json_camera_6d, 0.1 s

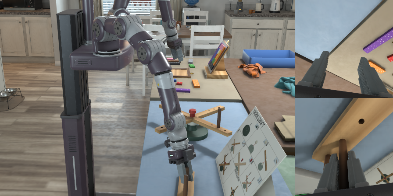R 148 304 1313, 21 97 8, 77 -21 60, 18. L 185 -241 2119, 28 84 46, -44 -31 84, 54. Base. Camera 808, 0 -94 -34
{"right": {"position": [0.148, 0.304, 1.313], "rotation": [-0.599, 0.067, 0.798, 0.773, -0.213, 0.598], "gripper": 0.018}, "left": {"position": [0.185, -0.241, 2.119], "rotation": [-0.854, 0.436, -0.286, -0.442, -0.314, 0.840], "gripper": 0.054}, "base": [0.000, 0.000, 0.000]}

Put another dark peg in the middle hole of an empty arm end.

{"right": {"position": [0.148, 0.304, 1.314], "rotation": [-0.599, 0.066, 0.798, 0.773, -0.213, 0.598], "gripper": 0.000}, "left": {"position": [0.185, -0.241, 2.118], "rotation": [-0.854, 0.434, -0.287, -0.442, -0.313, 0.841], "gripper": 0.054}, "base": [0.000, 0.000, 0.000]}
